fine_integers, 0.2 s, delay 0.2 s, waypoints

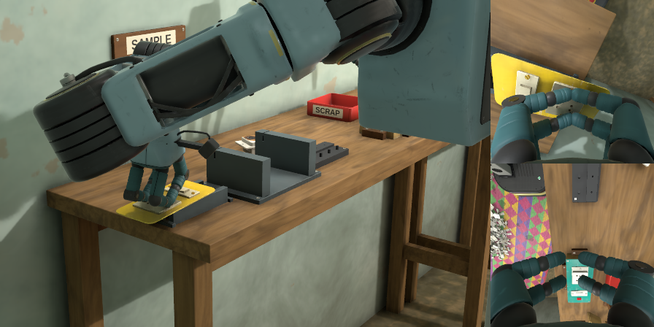R 393 -432 144, 0 0 -100, 100 0 0, 14, tips 19 -15 109, 19 15 109, -19 15 109, -19 -15 110. L 439 154 26, 11 -3 -99, -34 94 -7, 0, tips 19 6 109, 19 -7 109, -19 -5 108, -19 5 108. Base. Camera -313 898 434, 59 -75 -31, -79 -62 0
39337,-43207,14414,22178,22208,-24,1375,1858,-1501,10927,1857,1494,10927,-1857,1515,10923,-1857,-1544,10954,43867,15411,2602,-5293,29934,-799,0,1858,553,10880,1857,-672,10913,-1857,-498,10792,-1857,458,10816,0,0,0

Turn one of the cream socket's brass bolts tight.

39328,-43261,14423,22177,22243,15,1342,1858,-1505,10922,1857,1503,10919,-1857,1561,10937,-1857,-1536,10963,43926,14372,2567,1059,30244,-1079,0,1859,-621,9911,1857,1023,9315,-1857,1061,9313,-1857,-1114,9315,-64,-47,1
